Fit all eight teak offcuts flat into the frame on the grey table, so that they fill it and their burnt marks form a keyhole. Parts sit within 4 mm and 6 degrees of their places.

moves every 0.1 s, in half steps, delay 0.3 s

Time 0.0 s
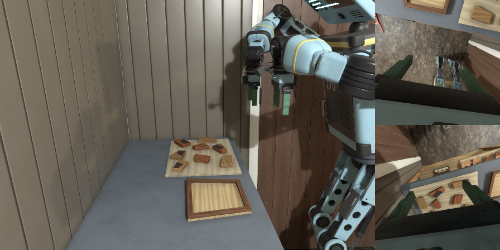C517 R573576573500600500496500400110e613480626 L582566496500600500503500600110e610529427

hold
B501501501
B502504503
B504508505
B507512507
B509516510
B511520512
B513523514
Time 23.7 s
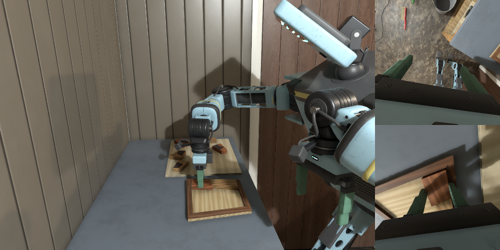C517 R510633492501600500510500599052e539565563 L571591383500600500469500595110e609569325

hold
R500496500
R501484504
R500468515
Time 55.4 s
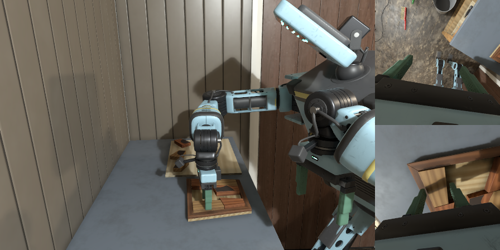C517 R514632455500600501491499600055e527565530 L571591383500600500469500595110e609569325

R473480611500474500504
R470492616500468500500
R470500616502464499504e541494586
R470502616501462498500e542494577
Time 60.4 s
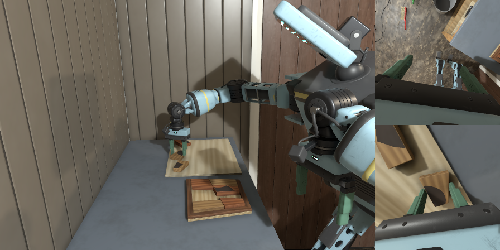C517 R485634566501600500407500536052e558563585 L571591383500600500469500595110e609569325

R520458423499522498500
R527480398499534498500
R532494386499542498500
R533500383500548500500e472494477
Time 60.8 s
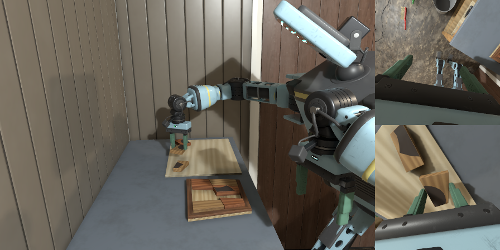C517 R487623559500600500409500542052e560561586 L571591383500600500469500595110e609569325

R535500381500550500500e466492471
R535498381498550501500
R533500383498550499500
R533500383499550498500
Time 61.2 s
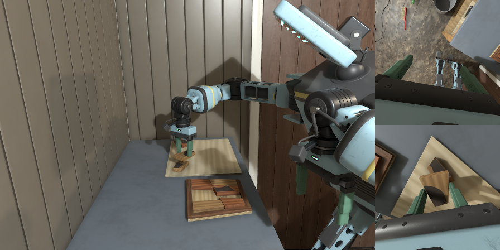C517 R495622534501600501428500570052e555560582 L571591383500600500469500595110e609569325

R533500383499550498500
R533500383500550500500e451496435
R532500386500544500500e454494430
R530500393500536500500e457498427
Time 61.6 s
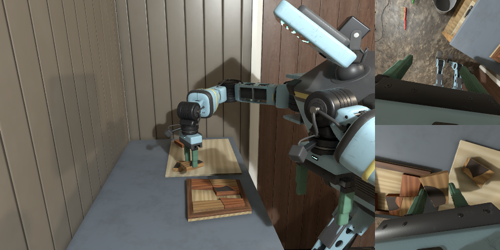C517 R502622507501600500459500591052e546560573 L571591383500600500469500595110e609569325

R523510418500526500500
R515520447499516498500
R507522475498508499500
R502520493
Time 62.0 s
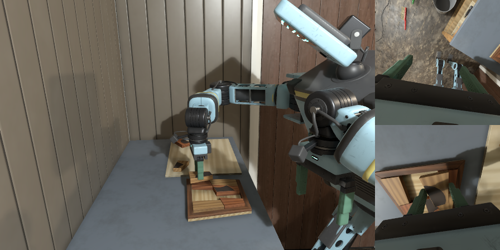C517 R509622483501600501488500599052e535559557 L571591383500600500469500595110e609569325

hold
hold
R500500500
hold
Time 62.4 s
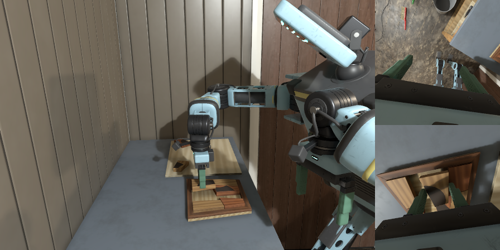C517 R511627478502600500494500600052e533562552 L571591383500600500469500595110e609569325

hold
R498504501501500502500
R498508499
R498510499501500502500
R498510501
R502510501
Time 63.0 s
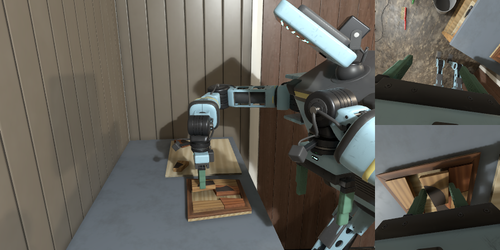C517 R511627478501600500494500600052e533562552 L571591383500600500469500595110e609569325

R502510501
R502510501
R500510500
R499508502
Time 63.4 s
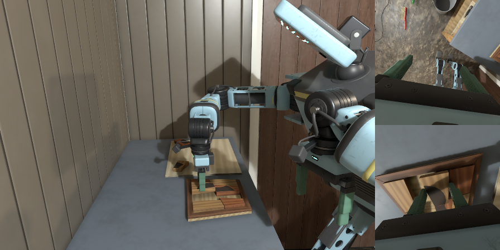C517 R510629478500600500494500600052e533563551 L571591383500600500469500595110e609569325

R499506504
R499504504
hold
hold
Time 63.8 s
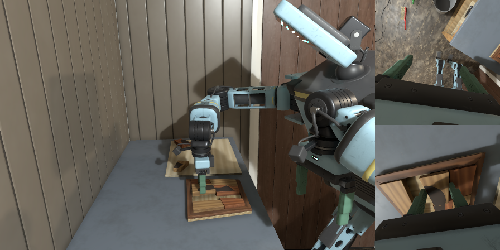C517 R511631478500600500494500600052e533564552 L571591383500600500469500595110e609569325

R500500500500500500510
R500500500500500500507
hold
hold
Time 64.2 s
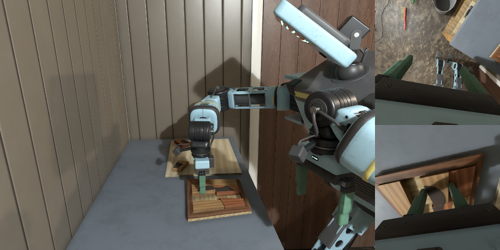C517 R510632479500600500494500600052e533564552 L571591383500600500469500595110e609569325

R500498500
R499488502
R498476507500500500509
R495458531500498500500
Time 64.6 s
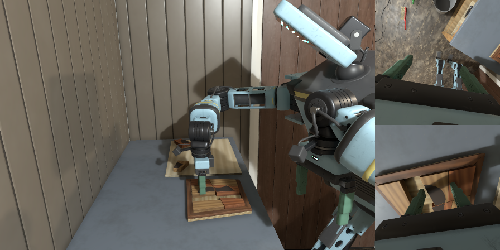C517 R510632479500600500494500600059e533564552 L571591383500600500469500595110e609569325

R491444559500496500513
R485454588500496500500e537474568
R483478608502494499512e549484577
R479492617502490499500e554496575
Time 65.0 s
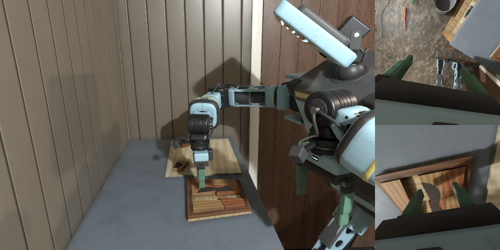C517 R509625484500600500493500600075e534562555 L571591383500600500469500595110e609569325

R478498620500486500513e560500574
R480500621500484500500e560502565
R480500619500482500503e559502557
R480500619500480500500e554502546
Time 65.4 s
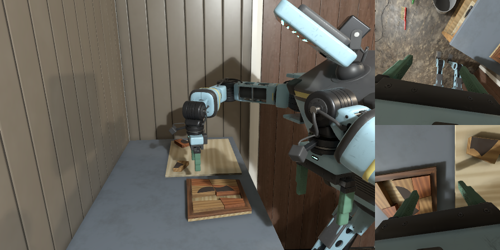C517 R505620508500600500486500599099e544559571 L571591383500600500469500595110e609569325

R478500620502480499500
R480502619502478499500
R480500619500476500500
R480500619500478500500
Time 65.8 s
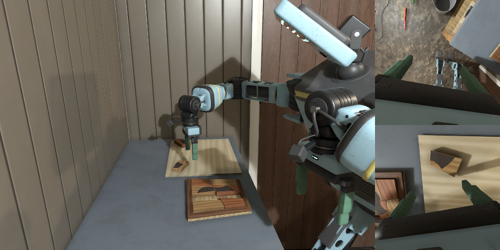C517 R501620535500600500473500596109e557559584 L571591383500600500469500595110e609569325

R480500619500478500500
R479500617501480502500
R480500619501484502500
R480500619502486499500
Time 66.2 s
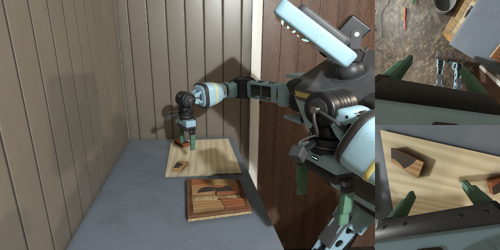C517 R496620561501600499457501590109e566560590 L571591383500600500469500595110e609569325

R478500620502488499500
R478506613502490501500
R481512604501492502500e472498483
R486516577
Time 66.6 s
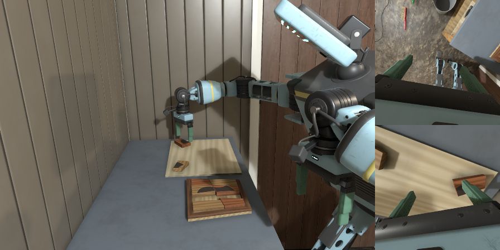C517 R492620588501600499446501584109e569560592 L571591383500600500469500595110e609569325

R489514545502498501500
R493512519
hold
hold
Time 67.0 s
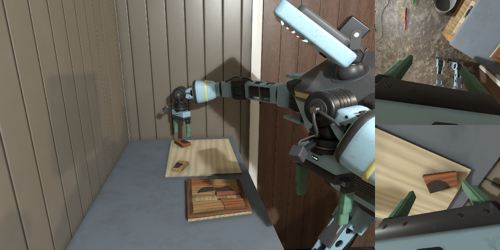C517 R488623608500600499442501582109e563560588 L571591383500600500469500595110e609569325

R498508501
R498520501
R498534499
R500544500
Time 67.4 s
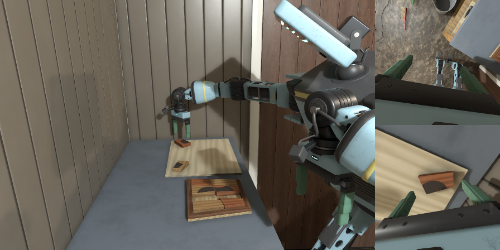C517 R488624609500600500442500581109e561561587 L571591383500600500469500595110e609569325

R500538500
R500524500
R500510500
hold
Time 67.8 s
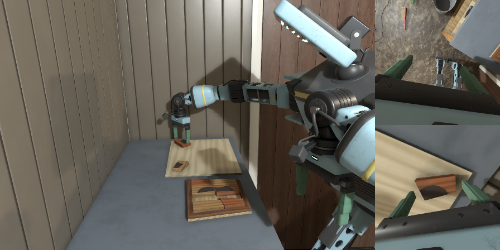C517 R488632609500600500442500581109e560563586 L571591383500600500469500595110e609569325

hold
R499500498500500500460
R500500500500500500460
R500500500500500500460
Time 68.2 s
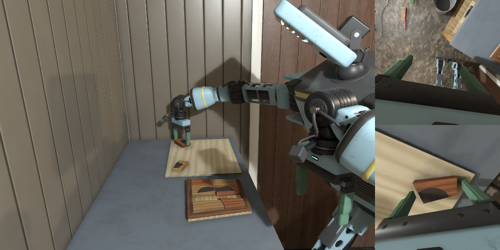C517 R487634609500600500442500581109e559564585 L571591383500600500469500595110e609569325

R500500500500500500490
R500500500500500500490
R500500500500500500490
hold
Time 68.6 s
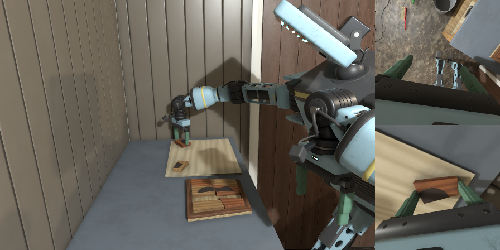C517 R487634609500600500442500581090e559564585 L571591383500600500469500595110e609569325

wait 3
R500486500
R501470496
R504452478500498500500
R509444453500494500500
R514458423500490500500
R519480396500488500500
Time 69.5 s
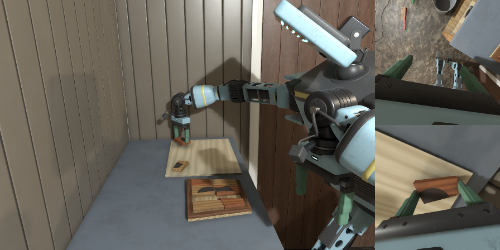C517 R488630608500600500442500581090e560563586 L571591383500600500469500595110e609569325

R521494383500482500500
R522500378499476498500
R522502378499472498500
R522500378498470499500
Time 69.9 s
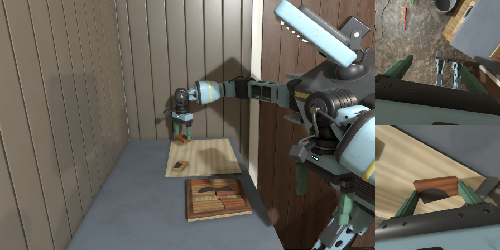C517 R491622589499600501435499576090e567560591 L571591383500600500469500595110e609569325

R522500378498468499500e481492491
R522502378499466498500e469496480
R519500377499468498500e464498478
R522504378499468498500
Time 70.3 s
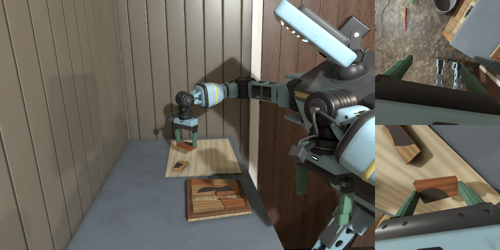C517 R496622563500600500420499560090e568560591 L571591383500600500469500595110e609569325

R522500378498468501500
R522500378498468499500
R522500380499468498500
R522500380500468500500e440494441
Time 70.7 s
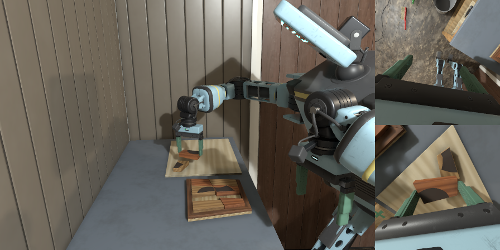C517 R500622536500600501408500538090e560560586 L571591383500600500469500595110e609569325

R520498379500468500500
R520498379500468500500
R522500380498472499500
R522500380498476499500
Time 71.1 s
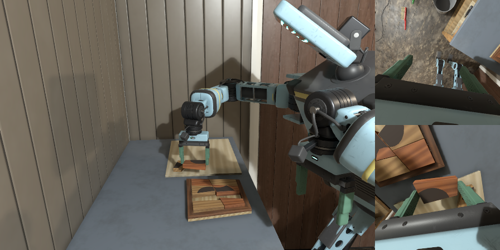C517 R505622509500600501401500514090e548559576 L571591383500600500469500595110e609569325

R521502385500480500500e454496410
R519502392500486500500
R512510417498490501500
R509522447
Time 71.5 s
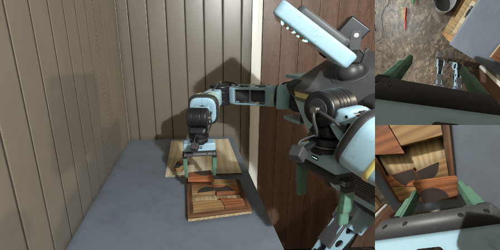C517 R510622482501600500400501494090e536560558 L571591383500600500469500595110e609569325

R503520476
R503518495
R501512502500498500500
hold
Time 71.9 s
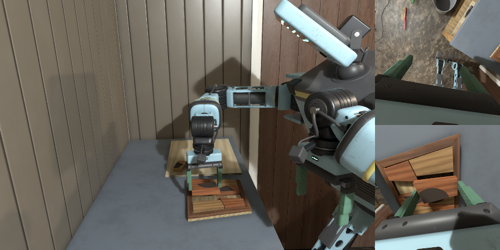C517 R513625466501600500401501488090e529561542 L571591383500600500469500595110e609569325

hold
R500498500
hold
R499502498500502500500
R498506499
R498510501
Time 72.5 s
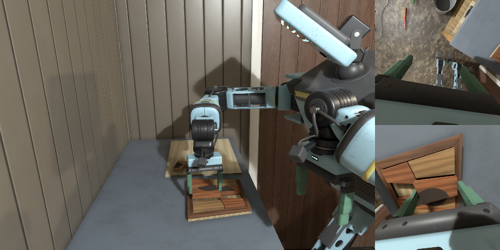C517 R513627466501600500401501487090e529562541 L571591383500600500469500595110e609569325

R500510500
R502510499501502502500
R502510499
R502510501
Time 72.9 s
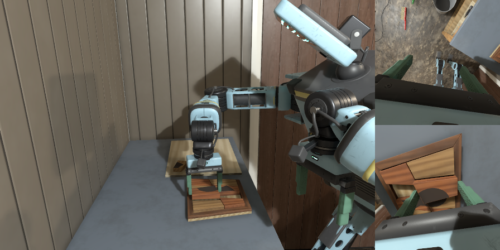C517 R513628466501600500401501488090e529563541 L571591383500600500469500595110e609569325

R501510502
R500510500
R499510498
R499508498500498500500
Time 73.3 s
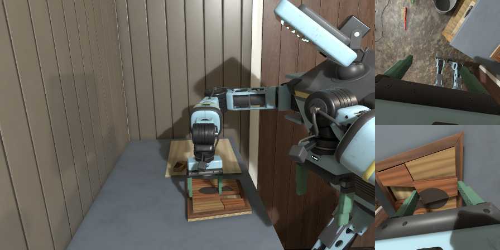C517 R513631466500600500401500488090e529564541 L571591383500600500469500595110e609569325

R500506500
hold
hold
R500500500
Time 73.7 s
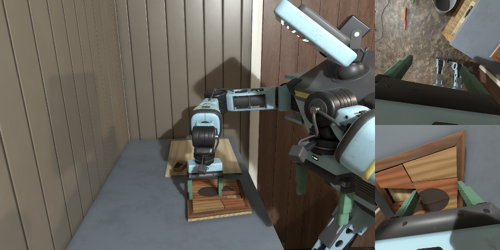C517 R513633466500600500401500488090e529565540 L571591383500600500469500595110e609569325

hold
R500500500500500500510
R500500500500500500507
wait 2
R500498500
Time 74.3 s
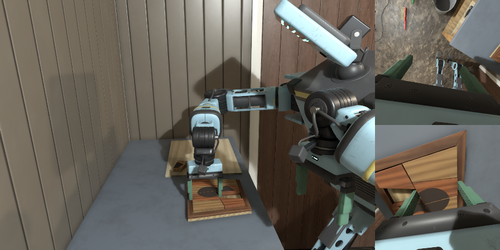C517 R513633466500600500401500488090e529565540 L571591383500600500469500595110e609569325

R499488502
R497474509500502500495
R490454530499504498500
R481440556500506500492
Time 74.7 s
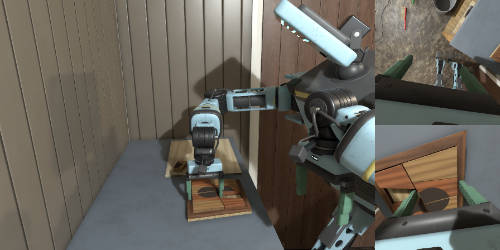C517 R513633466500600500401500488097e529565540 L571591383500600500469500595110e609569325

R473454583500510500500e525472570
R466474602500516500492e535482579
R462490610500520500500e538494576
R462498610500524500491e541498571
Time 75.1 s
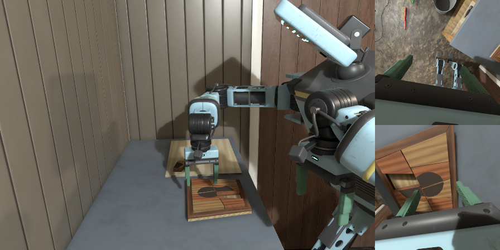C517 R511624473500600500400500490084e531561547 L571591383500600500469500595110e609569325

R462500610499528498500
R462498610500528500497
R463502612502526499500
R462502610502522499500
